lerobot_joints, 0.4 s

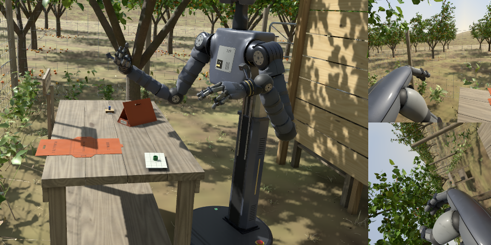R joints 18 16 21 100 -63 72 -92, 522 -251 431, -4 59 81, 73 57 -38, 31, tips 16 24 124, 24 70 125, 6 70 124, -10 40 65, -21 39 59. L joints -11 20 38 141 55 -65 23, 437 323 303, 58 -47 -66, -81 -34 -47, 96, tips 15 12 123, 24 -105 124, 6 -106 125, -10 -40 66, -21 -39 60. Torso joints 756. Base. Camera 1237 1400 616, -52 -80 -29, -85 53 7
{"right_j1.pos": 18.1, "right_j2.pos": 15.7, "right_j3.pos": 20.6, "right_j4.pos": 99.6, "right_j5.pos": -63.2, "right_j6.pos": 72.0, "right_j7.pos": -92.2, "right_grip.pos": 32, "right_thumb_x.pos": 15.6, "right_thumb_y.pos": 24.2, "right_thumb_z.pos": 123.5, "right_index_x.pos": 23.6, "right_index_y.pos": 70.0, "right_index_z.pos": 124.8, "right_middle_x.pos": 5.9, "right_middle_y.pos": 70.4, "right_middle_z.pos": 124.3, "right_ring_x.pos": -9.9, "right_ring_y.pos": 40.4, "right_ring_z.pos": 65.1, "right_little_x.pos": -21.2, "right_little_y.pos": 39.3, "right_little_z.pos": 58.8, "left_j1.pos": -11.2, "left_j2.pos": 19.7, "left_j3.pos": 37.8, "left_j4.pos": 141.3, "left_j5.pos": 55.2, "left_j6.pos": -65.0, "left_j7.pos": 23.1, "left_grip.pos": 100, "left_thumb_x.pos": 15.0, "left_thumb_y.pos": 12.3, "left_thumb_z.pos": 123.0, "left_index_x.pos": 23.9, "left_index_y.pos": -105.4, "left_index_z.pos": 124.4, "left_middle_x.pos": 5.9, "left_middle_y.pos": -106.1, "left_middle_z.pos": 125.3, "left_ring_x.pos": -10.0, "left_ring_y.pos": -40.0, "left_ring_z.pos": 66.1, "left_little_x.pos": -21.0, "left_little_y.pos": -39.2, "left_little_z.pos": 60.0, "t1.pos": 755.5, "forward.pos": 0.0, "left.pos": 0.0, "turn_left.pos": 0.0}

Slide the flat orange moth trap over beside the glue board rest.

{"right_j1.pos": 18.4, "right_j2.pos": 16.8, "right_j3.pos": 29.1, "right_j4.pos": 95.1, "right_j5.pos": -49.4, "right_j6.pos": 67.1, "right_j7.pos": -68.6, "right_grip.pos": 37, "right_thumb_x.pos": 14.6, "right_thumb_y.pos": 21.2, "right_thumb_z.pos": 124.5, "right_index_x.pos": 23.6, "right_index_y.pos": 72.0, "right_index_z.pos": 125.8, "right_middle_x.pos": 5.9, "right_middle_y.pos": 72.4, "right_middle_z.pos": 125.3, "right_ring_x.pos": -9.9, "right_ring_y.pos": 40.4, "right_ring_z.pos": 66.1, "right_little_x.pos": -21.2, "right_little_y.pos": 39.3, "right_little_z.pos": 59.8, "left_j1.pos": -8.6, "left_j2.pos": 19.6, "left_j3.pos": 21.0, "left_j4.pos": 137.6, "left_j5.pos": 46.6, "left_j6.pos": -59.3, "left_j7.pos": 11.0, "left_grip.pos": 100, "left_thumb_x.pos": 15.0, "left_thumb_y.pos": 11.9, "left_thumb_z.pos": 123.1, "left_index_x.pos": 23.6, "left_index_y.pos": -105.5, "left_index_z.pos": 124.3, "left_middle_x.pos": 5.5, "left_middle_y.pos": -106.2, "left_middle_z.pos": 125.3, "left_ring_x.pos": -10.2, "left_ring_y.pos": -40.3, "left_ring_z.pos": 66.8, "left_little_x.pos": -21.3, "left_little_y.pos": -38.9, "left_little_z.pos": 60.8, "t1.pos": 756.4, "forward.pos": 0.2, "left.pos": 0.0, "turn_left.pos": 0.0}
